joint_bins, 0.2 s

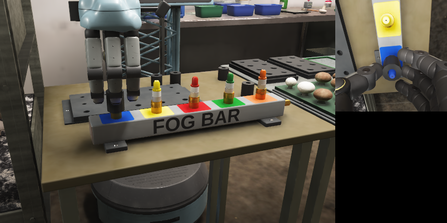R joints 22 54 8 76 -9 51 -7, 830 -242 108, 0 0 -100, 100 -8 0, 27, tips 0 -25 176, 30 18 177, 0 26 178, -30 19 177. Torso joints 602. Camera 1384 -299 293, -89 25 -39, 27 96 0

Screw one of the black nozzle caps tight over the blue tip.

118 127 111 128 147 126 189 20 128 130 127 128 128 128 128 127 128 128 128 128 128
